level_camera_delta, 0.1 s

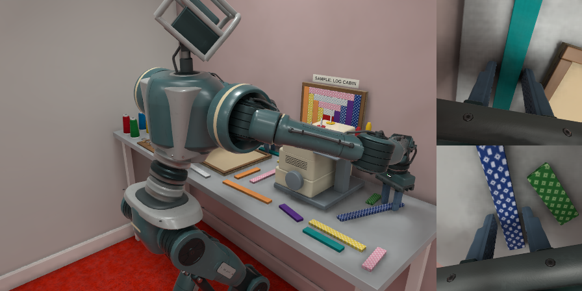R 549 594 954, 1 100 0, -32 0 95, 34. L 226 596 1450, 5 100 3, -75 5 -66, 34. Base. Camera 610, -1 36 93, 100 3 0

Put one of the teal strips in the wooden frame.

R500500500 L500497500500499500500 B500500500
